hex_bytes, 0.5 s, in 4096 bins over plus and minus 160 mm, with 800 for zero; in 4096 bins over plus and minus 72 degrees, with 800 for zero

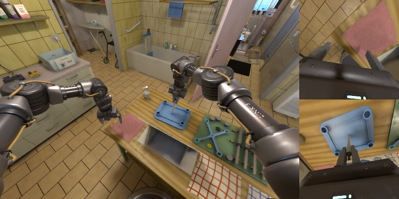R 185 572 557, 0 100 0, 83 0 -55, 15. L -251 627 419, 0 100 0, 100 0 5, 110. Base. Camera 734, 0 71 71, 100 0 0

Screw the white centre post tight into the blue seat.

7FF80D8018037FE806CF8800800800800800800000800800800
